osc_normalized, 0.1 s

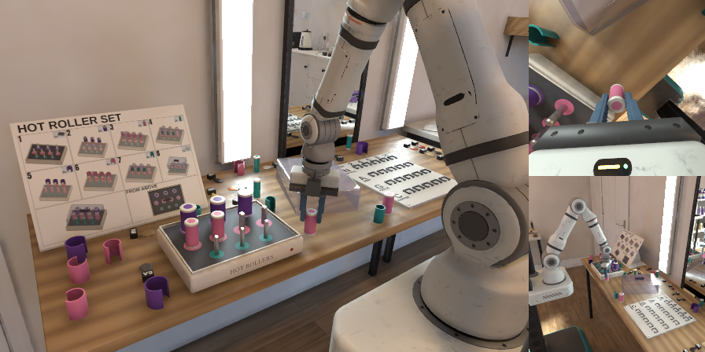R 457 -26 68, 1 0 -100, -71 -70 -1, 28. Base. Camera -124 524 533, 74 -52 -41, -56 -83 3

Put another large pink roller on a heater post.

[0.019, 0.041, 0.117, -0.005, 0.010, 0.091, 0.66, 0.000, 0.000, 0.000]
